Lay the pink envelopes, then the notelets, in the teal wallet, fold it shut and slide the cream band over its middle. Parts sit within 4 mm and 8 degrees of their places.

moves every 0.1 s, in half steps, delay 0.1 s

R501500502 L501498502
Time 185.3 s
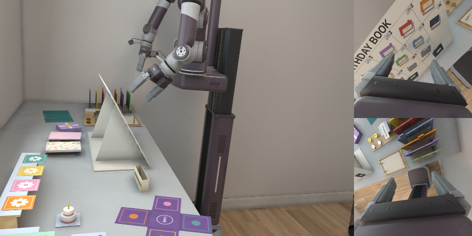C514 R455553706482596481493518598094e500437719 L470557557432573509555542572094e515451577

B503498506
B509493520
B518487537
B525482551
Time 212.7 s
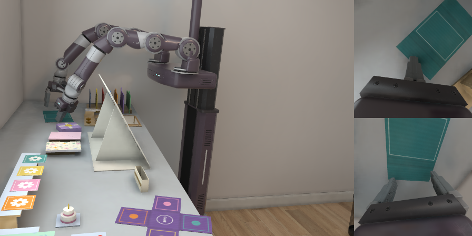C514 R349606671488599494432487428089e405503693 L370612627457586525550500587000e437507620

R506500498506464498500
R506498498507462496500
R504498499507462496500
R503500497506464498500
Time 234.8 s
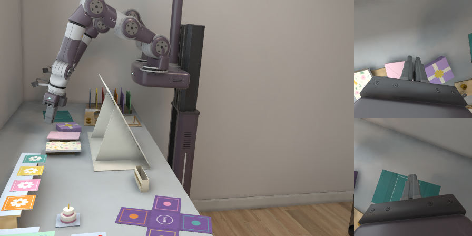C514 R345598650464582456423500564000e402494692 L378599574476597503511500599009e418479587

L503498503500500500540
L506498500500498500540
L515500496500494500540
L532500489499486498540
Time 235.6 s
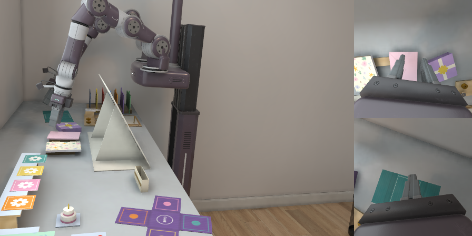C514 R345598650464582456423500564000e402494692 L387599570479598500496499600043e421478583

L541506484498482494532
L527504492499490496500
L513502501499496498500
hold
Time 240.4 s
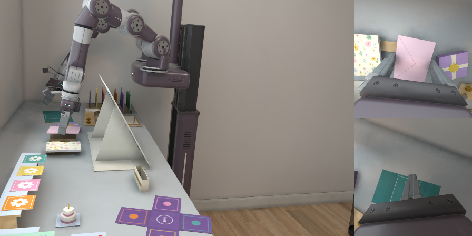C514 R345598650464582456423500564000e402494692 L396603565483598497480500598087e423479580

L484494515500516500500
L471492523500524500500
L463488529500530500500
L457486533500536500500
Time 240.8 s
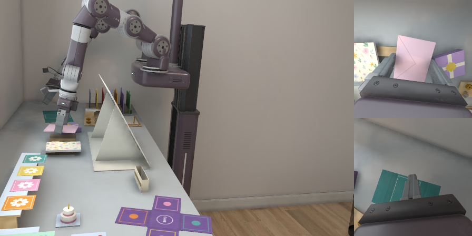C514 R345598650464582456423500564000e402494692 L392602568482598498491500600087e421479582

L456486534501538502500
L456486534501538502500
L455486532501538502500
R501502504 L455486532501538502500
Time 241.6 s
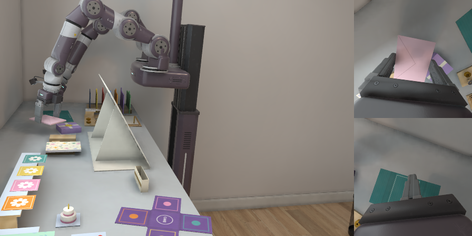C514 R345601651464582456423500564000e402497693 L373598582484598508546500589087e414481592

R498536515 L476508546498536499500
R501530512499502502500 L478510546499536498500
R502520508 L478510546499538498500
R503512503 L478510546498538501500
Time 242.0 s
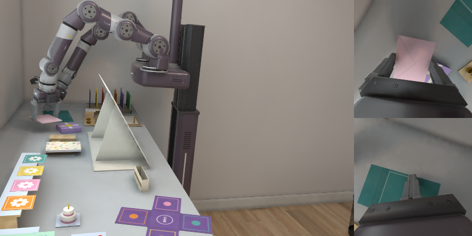C514 R344609654463582456423500564000e401504694 L367600591488599511569500573087e410484598

R502510501 L479510543498536501500
R502508501500500500500 L481512541498534499500
R502504501 L483516534499526498500
R502506501 L489524526500518500500
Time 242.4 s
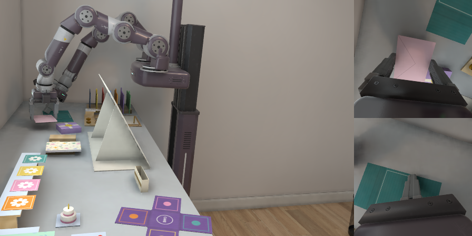C514 R344611655463582456423500564000e401506694 L362603601493599512586500551087e406489604

L494526514500510500500
L498526507
L499518502
L501508502
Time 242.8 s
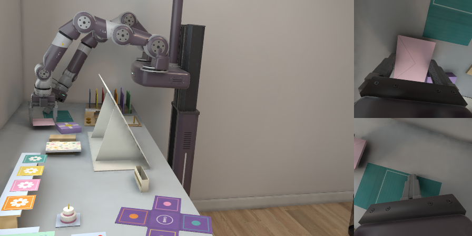C514 R344611655463581455423500564000e401507694 L361609604495599512590500543087e404496606

hold
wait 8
L500498500
hold
L500498500
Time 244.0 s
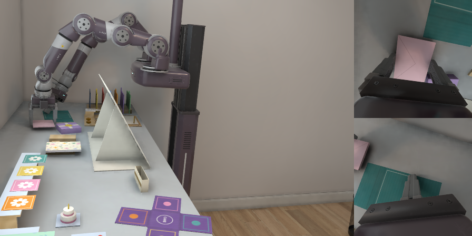C514 R344611655463581455423500564000e401507694 L361610604494599512590500543087e404497606

hold
hold
L501502502
L501504502
L499506504499502502500
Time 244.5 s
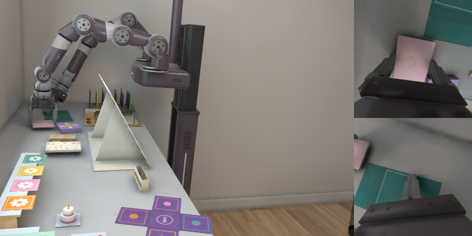C514 R344611655463581455423500564000e401507694 L360610604494599512590500543087e404497606

L499508504
L499508504
L499504504
L499502504
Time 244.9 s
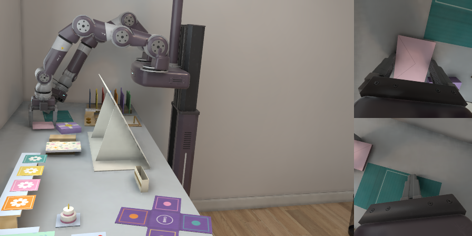C514 R344611655463581455423500564000e401507694 L360612605493599512591501542087e403498606

L499500504
L499500504
L499500504
hold
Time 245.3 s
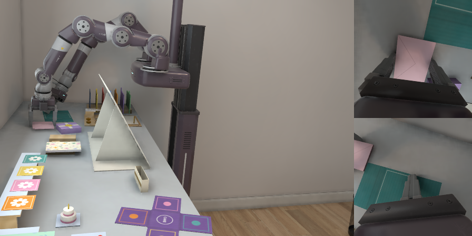C514 R344611655463581455423500564000e401507694 L360612606494599512591501542087e403499607

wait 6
L501498502
L501496504
L499494504
L499492504
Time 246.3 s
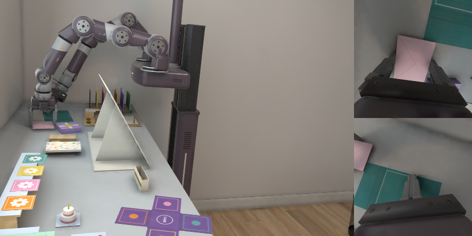C514 R344611655463582456423500564000e401507694 L360612606493599511591501542087e403499607

L499490502
L499488504
L499486504
L499488504
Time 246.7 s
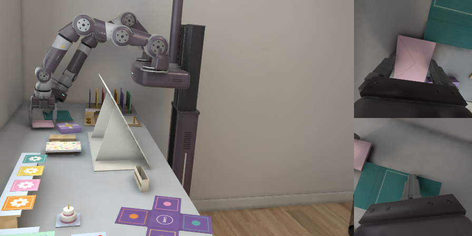C514 R344611655463582456423500564000e401507694 L359610606494599512591501542087e403497607

L499490504
L499492504
hold
hold
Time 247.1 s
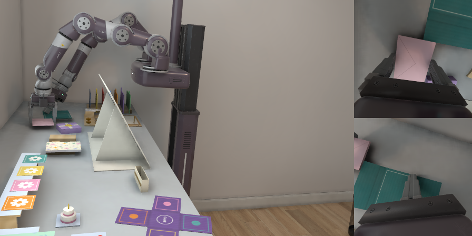C514 R344611655463582456423500564000e401507694 L359609606494599512591501542087e404496607

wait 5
L501494504
L499492504
L500490506
L498486509
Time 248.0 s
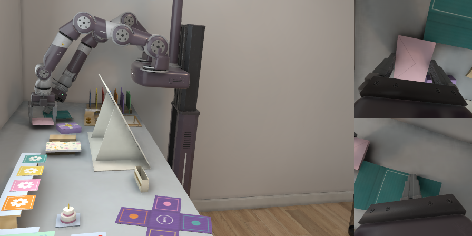C514 R344611655463582456423500564000e401507694 L359608607494599512591501542087e404495608

L497484511
L496484514
L494484516
L492484517
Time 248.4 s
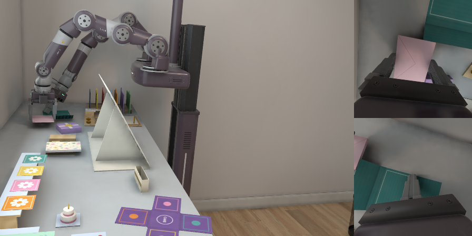C514 R344611655463582456423500564000e401507694 L359605608494599512591501542087e404493609

L492488521
L490490524
L489492526
L487494529
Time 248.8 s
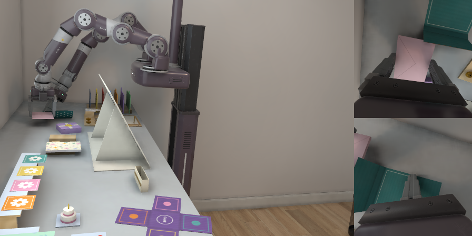C514 R344611655463581456423500564000e401507694 L356602613493599512591501542087e404492612

L488498531
L488498531
L491500526
L492500517
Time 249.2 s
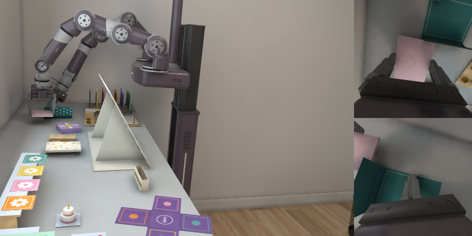C514 R344611655463581456423500564000e401507694 L354602619494599512591501542087e403493616

L500500500
L508500485
L514504475
L516506470
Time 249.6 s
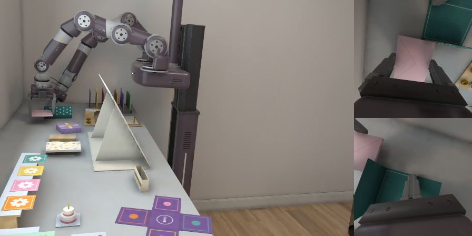C514 R344611655463581455423500564000e401507694 L353602619493599512591501542087e403493616

L512506476
L508504483
L506502492
L504500499
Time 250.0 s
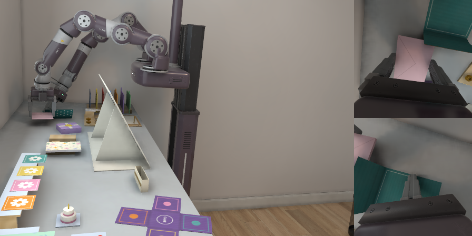C514 R344611655463581456423500564000e401507694 L355604614493599512591501542087e403493613

hold
hold
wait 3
L501502498
L503504495
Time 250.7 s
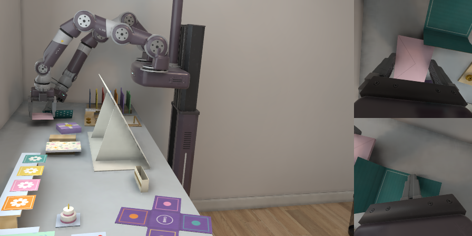C514 R344611655463581456423500564000e401507694 L356604614493599512591501542087e403493613

L506510492
L507514490
L507516488
L507516488
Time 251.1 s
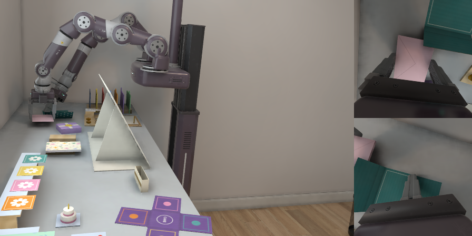C514 R344611655463581456423500564000e401507694 L357606612494599512591501542087e403495611

L506512492
L503508497
hold
hold
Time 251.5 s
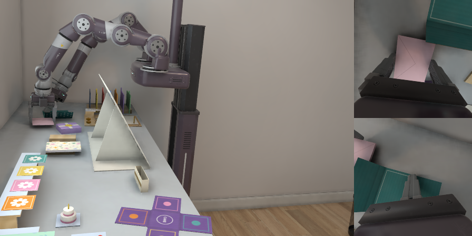C514 R344611655463581456423500564000e401507694 L358609611494599512591501542087e403497610

L500498500
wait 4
L504498499
L505496494
L506490486
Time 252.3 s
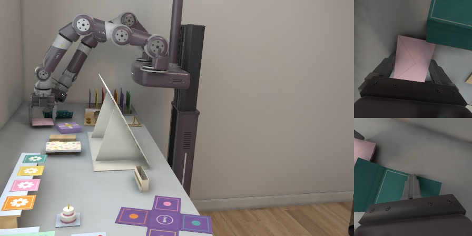C514 R344611655463581456423500564000e401507694 L358610610493599512591501542087e403497610

R504504499 L511482480
R504498499 L514468475
R504492499502500499540 L515452473502496499500
R507478496502504499540 L520438469504490501500
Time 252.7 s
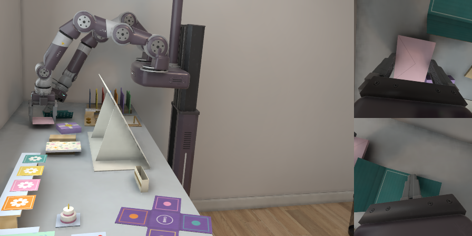C514 R344611655463582456423500564000e401506694 L359606606493599512591501542087e404493607

R510464493502508499540 L527428463505482503500
R521460486504514501540 L533420455507474504500
R531460477509522502500 L536416450510468505500
R535462471511528501500 L537416448512466507500
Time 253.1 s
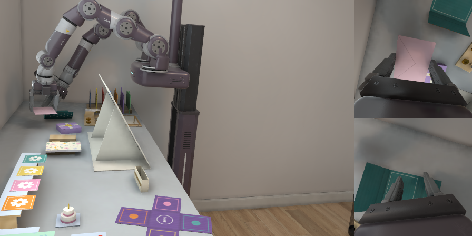C514 R346605653460583460427498569068e405500692 L364591598489598515584502554087e411479602

R539464468511530501500 L537416448512466507500
R543466469511530501500 L540414457510466507500
R543466469510530499500 L546412470509468508500
R541472469513526501500e532488466 L551408483507470510500
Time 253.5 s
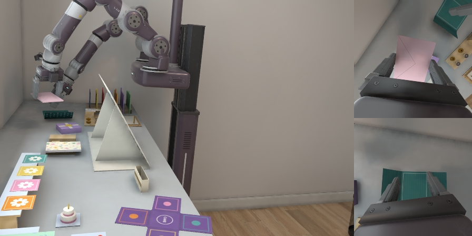C514 R354597646452585477444491582070e420498688 L372573587479596519568501573087e424463595

R539482468517520501500 L554406493507470510500
R536494465520512505500e515502450 L555406495507472510500
R533504461521506507500 L555406497507472509500
R527506465521502507500 L555406497507472509500
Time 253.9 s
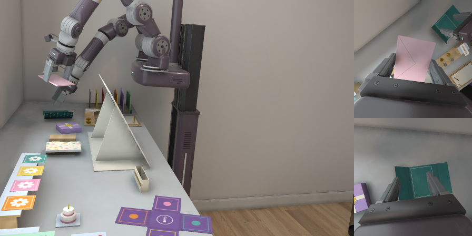C514 R362593639448585495458480588070e426497679 L383553584466592518550502587087e441447598

R525506472518502505500 L555408497507472510500
R516504483511500503500 L551416498507474509500
R508502491504500501500 L543428498504478507500
L527452501503486503500
